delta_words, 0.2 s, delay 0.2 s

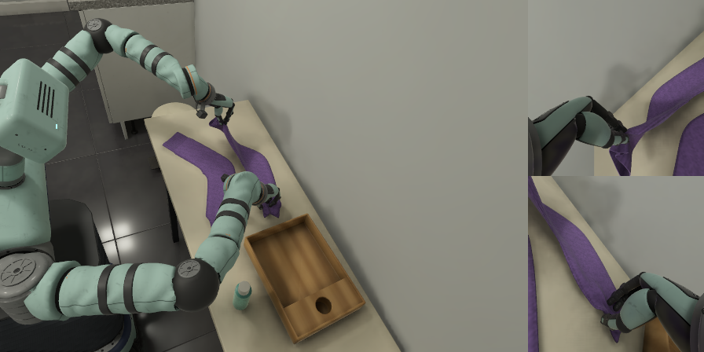R 126 856 580, 6 100 4, 82 -8 57, 14, tips 13 23 105, 18 49 106, 3 50 106. L -18 764 816, 7 100 4, -86 8 -51, 0, tips 13 -30 106, 18 -40 105, 7 -41 106. Base. Camera 1690, 11 78 62, 99 -14 0

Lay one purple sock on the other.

R right 1 down 3 tipaway 0 close 14t500508499i500490498m500491499 L right 1t502473488i498513493m497509495 B500500500
